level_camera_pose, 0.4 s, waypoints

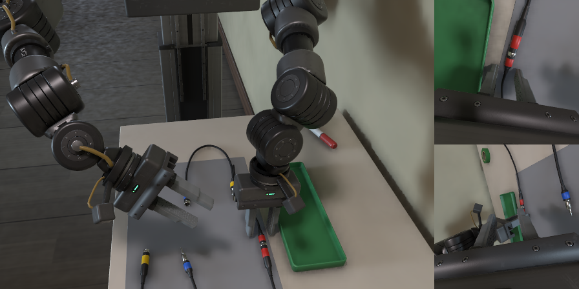R -32 491 433, 83 54 -13, -56 83 -7, 38. L 81 617 501, -5 99 -9, -98 -7 -17, 30. Camera 634, 0 63 77, 100 0 0
R492623358583554487444583493038 L520654375495599491402493483030

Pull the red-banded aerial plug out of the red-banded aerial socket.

L521655371502599488401500487030
